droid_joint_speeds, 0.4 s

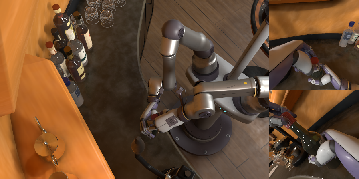R joints -8 31 134 -26 -57 73, 559 -64 995, 30 94 -18, 95 -31 0, 32, tips 17 27 135, 25 78 137, 6 73 136, -15 82 132. L joints -40 31 82 -23 35 53, 549 -96 1128, -5 -49 -87, -100 9 0, 23, tips 18 -31 137, 24 -70 137, 6 -72 137, -11 -27 72. Camera 858 116 2199, -29 -31 -90, -71 71 -2

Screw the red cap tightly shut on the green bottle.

[0.00, 0.00, 0.00, 0.00, 0.00, 0.00, 0.84, 0.000, 0.000, 0.000, 0.000, 0.000, 0.000, 0.000, 0.000, 0.000, 0.000, 0.000, 0.000, 0.30, 0.47, -1.25, 1.33, 1.10, -2.01, 0.92, 0.000, 0.000, 0.000, 0.000, 0.000, 0.000, 0.000, 0.000, 0.000, 0.000, 0.000, 0.000]
